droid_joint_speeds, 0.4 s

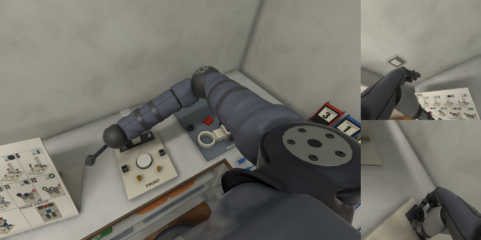R joints 73 27 -104 100 30 -74 79, 545 -93 47, 2 -21 -98, 99 12 0, 19, tips 17 24 124, 15 71 126, 7 45 70, -10 41 63, -22 40 56. L joints 103 47 -70 104 75 -96 54, 550 200 443, 0 0 -100, -100 0 0, 96, tips 15 12 123, 21 -106 124, 4 -106 125, -13 -107 122, -28 -104 102. Torso joints 738. Base. Head -40 50. Camera 109 -49 644, 49 -41 -77, -64 -76 0

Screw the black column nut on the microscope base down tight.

[0.00, 0.00, 0.00, 0.00, 0.00, 0.00, 0.00, 0.94, -0.038, 0.026, 0.001, 0.040, -0.027, -0.001, 0.000, 0.000, 0.000, 0.000, 0.000, 0.000, 0.000, 0.000, 0.000, 0.00, 0.00, 0.00, 0.00, 0.00, 0.00, 0.00, 0.00, 0.000, 0.000, 0.000, 0.000, 0.000, 0.000, 0.000, 0.000, 0.000, 0.000, 0.000, 0.000, 0.000, 0.000, 0.000, 0.000, 0.000, 0.000, 0.000, 0.00, 0.00]
